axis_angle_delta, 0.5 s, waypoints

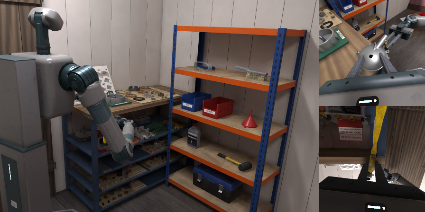R 556 69 841, 19 98 -4, -97 20 12, 21. L 560 189 906, 47 -59 -65, -78 -63 0, 58. Base. Camera -823 -1152 1470, 84 47 -28, 50 -86 4

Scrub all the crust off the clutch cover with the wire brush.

right position: -1.8 0.8 0.2; rotation: -0.71 0.67 -0.20 0.7; gripper: 0.0
left position: -0.1 -0.1 -1.3; rotation: 0.42 0.91 0.01 1.3; gripper: 5.8
base: 0.0 0.0 0.0
